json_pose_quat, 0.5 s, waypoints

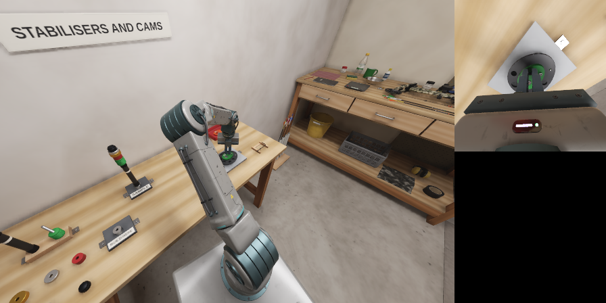R 544 -217 51, 0 2 -100, -51 -86 -2, 7. Base. Camera -4 109 645, 63 -37 -68, -51 -86 0
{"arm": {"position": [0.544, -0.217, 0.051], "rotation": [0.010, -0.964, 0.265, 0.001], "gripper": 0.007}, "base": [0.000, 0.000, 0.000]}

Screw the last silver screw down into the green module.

{"arm": {"rotation": [0.011, -0.964, 0.265, 0.002], "gripper": 0.022}}
